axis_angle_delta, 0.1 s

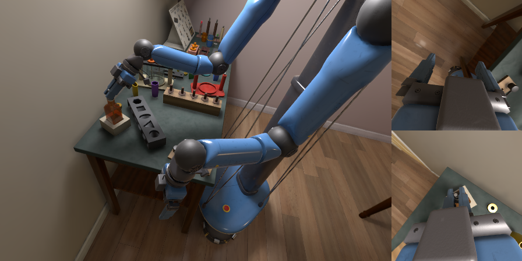R 683 -145 945, 64 24 -73, 36 -93 0, 13. L 511 281 865, 26 0 -97, 0 -100 0, 94. Base. Camera 552 532 1439, -26 -65 -71, -97 21 15

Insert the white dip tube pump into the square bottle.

right position: -0.1 0.0 -0.6; rotation: 0.35 -0.76 -0.55 0.1; gripper: 0.0
base: 0.0 0.0 0.0
